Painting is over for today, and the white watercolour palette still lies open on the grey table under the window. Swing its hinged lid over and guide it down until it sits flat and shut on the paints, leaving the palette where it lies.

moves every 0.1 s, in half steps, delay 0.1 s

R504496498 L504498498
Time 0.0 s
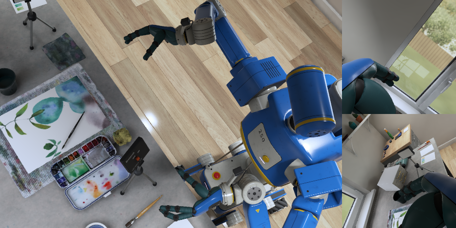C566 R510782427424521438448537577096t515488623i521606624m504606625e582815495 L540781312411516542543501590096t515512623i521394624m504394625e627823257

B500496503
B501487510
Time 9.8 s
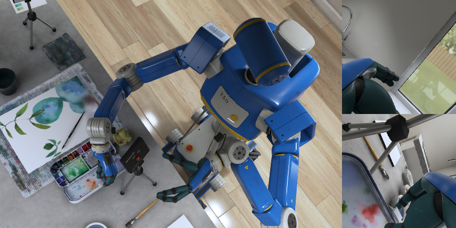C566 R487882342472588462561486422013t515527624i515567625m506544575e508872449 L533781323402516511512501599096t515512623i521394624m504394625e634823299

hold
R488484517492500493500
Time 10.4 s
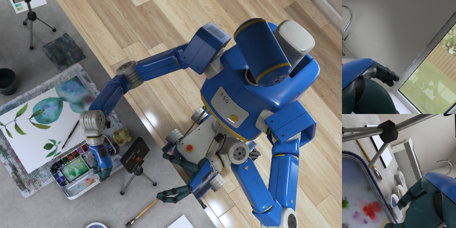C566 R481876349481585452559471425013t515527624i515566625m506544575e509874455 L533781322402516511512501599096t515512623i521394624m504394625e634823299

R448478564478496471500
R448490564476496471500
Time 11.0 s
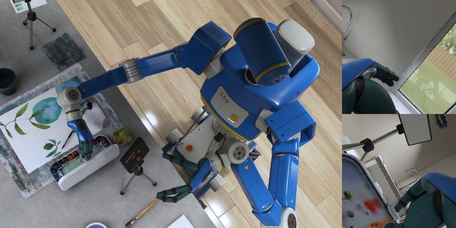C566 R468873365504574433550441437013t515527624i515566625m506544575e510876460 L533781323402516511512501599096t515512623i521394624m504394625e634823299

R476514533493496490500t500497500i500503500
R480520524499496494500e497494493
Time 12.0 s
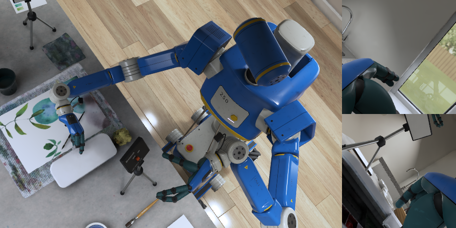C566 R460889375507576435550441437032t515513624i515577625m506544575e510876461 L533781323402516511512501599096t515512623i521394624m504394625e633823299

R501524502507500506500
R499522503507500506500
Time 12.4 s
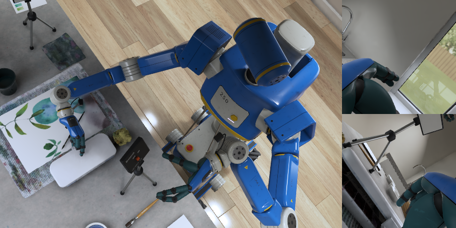C566 R460894375505579439552446434037t515509624i515580625m506544575e510876461 L533781323402516511512501599096t515512623i521394624m504394625e633823299

R498512505503500503500t500502499
R498506505t500503499
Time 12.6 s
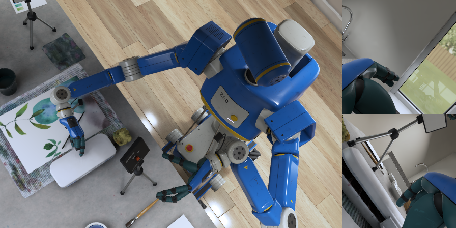C566 R459896376504580440553447433037t515509624i515580625m506544575e510876462 L533781323402516511512501599096t515512623i521394624m504394625e633823299

R498502505t500503500
R498500505
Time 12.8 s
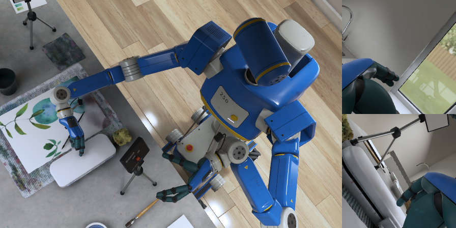C566 R459897377504580441553448433035t515512624i515580625m506544575e510876462 L533781323402516511512501599096t515512623i521394624m504394625e633823299

R498498505
R499496507503500503500t500505500i500494500m500500499
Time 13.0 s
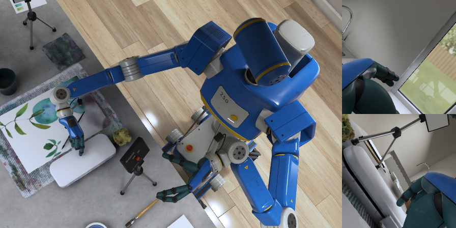C566 R458897377504581441553448433032t515514624i515580625m506544575e510876462 L533781323402516511512501599096t515512623i521394624m504394625e633823299

R497494508507500506500t500504500i500495500
R497490508510502513500t500507499i500493499
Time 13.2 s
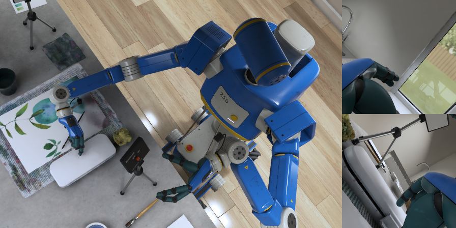C566 R458897378503581442554450432029t516516624i515577625m506544574e510875462 L533781323402516511512501599096t515512623i521394624m504394625e633823299

R499486507512504521500t501518497i502483497m500500497
R502484504517504527500t499500500i500499500m500500501e500498520
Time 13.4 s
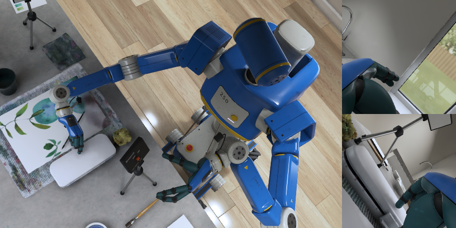C566 R457897378500583444555453431026t516518624i515574625m506544574e509875463 L533781323402516511512501599096t515512623i521394624m504394625e633823299

R502484504522504529500t500507499i501492499m500500499e497494517
R503490501522502529500t499495502i499505502m500500502
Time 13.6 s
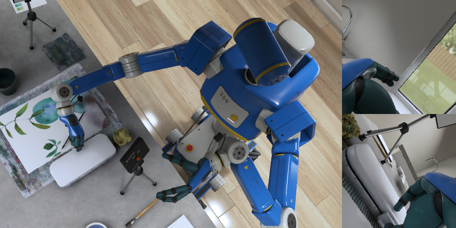C566 R457896379492586449557462427012t516527623i516566624m506543572e510875466 L533781323402516511512501599096t515512623i521394624m504394625e633823299

R503498501520502524500i499503501
R504504500514500516500
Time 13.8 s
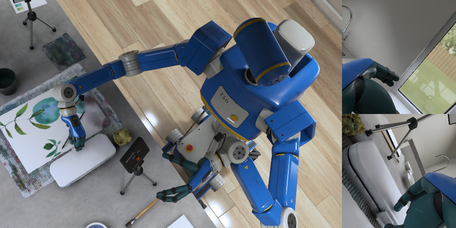C566 R457895380480589458560477424016t515525624i516568625m506543573e509874468 L533781323402516511512501599096t515512623i521394624m504394625e633823299

R502504499508500507500
R502504499503500503500
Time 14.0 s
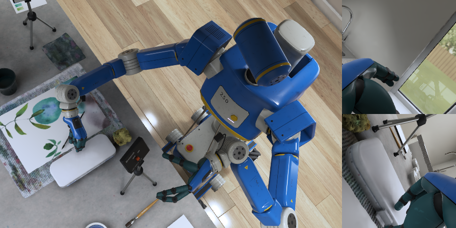C566 R457896380476589462561483423019t515522625i515570625m506543574e509873469 L533781323402516511512501599096t515512623i521394624m504394625e633823299

hold
hold
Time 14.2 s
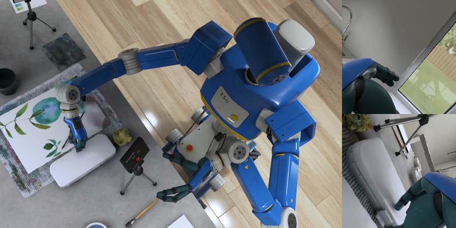C566 R457896380476589462561484422020t515522625i515570625m506543574e509873469 L533781323402516511512501599096t515512623i521394624m504394625e633823299

R501486502501500502500t500495500i500507500
R502462504499500503500i500508500
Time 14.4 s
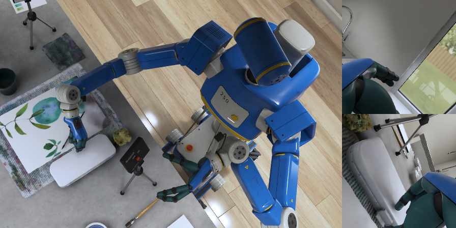C566 R457896380476589462561484422020t515522625i515570625m506543574e509873469 L533781323402516511512501599096t515512623i521394624m504394625e633823299

R498428510493500503500t500485500i500516500
R498406519487502501500i500511500
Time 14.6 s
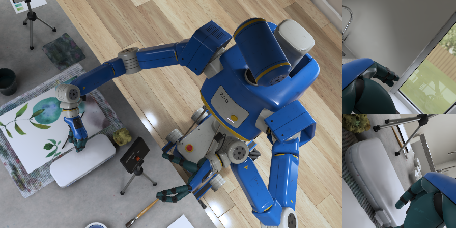C566 R456891380475589462561484422027t515518625i515577625m506543574e507871470 L533781323402516511512501599096t515512623i521394624m504394625e633823299

R496396530486502502500
R493396538485502500500e492478521
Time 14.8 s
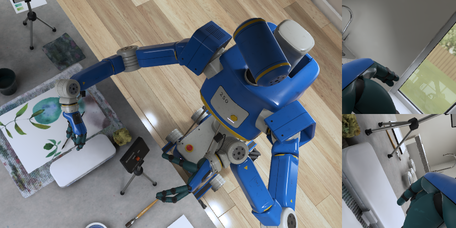C566 R456884381474587459561482423039t515510625i515585626m506543574e507870471 L533781323402516511512501599096t515512623i521394624m504394625e633823299

R490406546487502500500e492480521
R492422545488502499500e493482519
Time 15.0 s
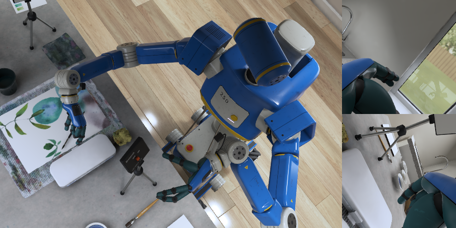C566 R455872386473584454560477423043t515507625i515586625m506543574e506867475 L533781323402516511512501599096t515512623i521394624m504394625e634823299

R493444543492500497500
R496464530
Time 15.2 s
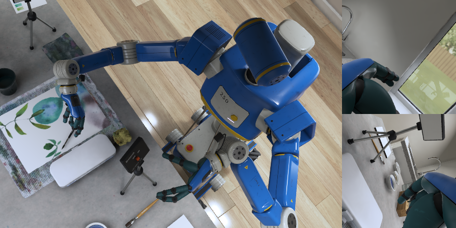C566 R454865391473583451560475424043t515507625i515587625m506543574e505865477 L533781323402516511512501599096t515512623i521394624m504394625e633823299

R499482518
R501492506499500498500
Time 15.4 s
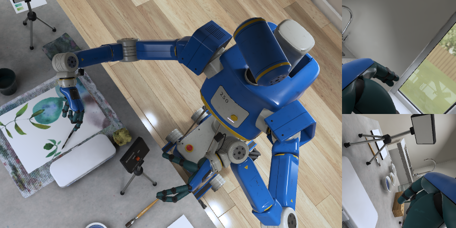C566 R454862393474583450560473424043t515506625i515587625m506543574e505865478 L533781323402516511512501599096t515512623i521394624m504394625e634823299

hold
hold
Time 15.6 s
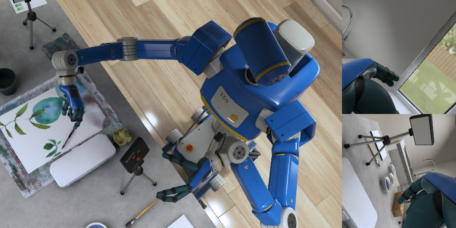C566 R453862394474583450560473424043t515506625i515587625m506543574e505864478 L533781323402516511512501599096t515512623i521394624m504394625e633823299

R504496498
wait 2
R505496498
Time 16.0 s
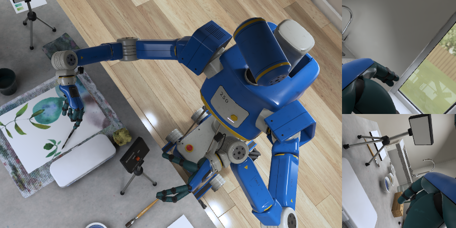C566 R453862394475583450559472425043t515506625i515587625m506543574e505864478 L533781323402516511512501599096t515512623i521394624m504394625e633823299

hold
hold
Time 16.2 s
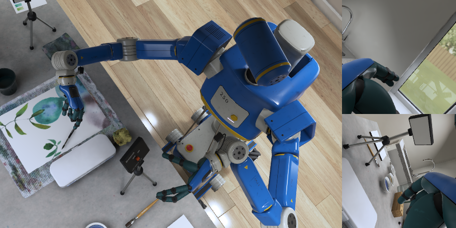C566 R454862394475583450559472425043t515506625i515587625m506543574e505864478 L533781323402516511512501599096t515512623i521394624m504394625e633823299

hold
hold
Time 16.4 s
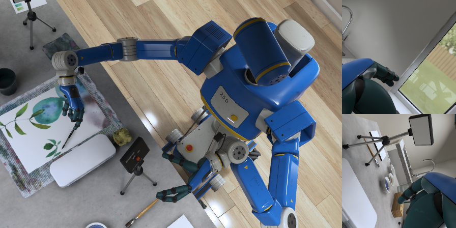C566 R454862393475583450559472425043t515506625i515587625m506543574e505864478 L533781323402516511512501599096t515512623i521394624m504394625e633823299

hold
hold
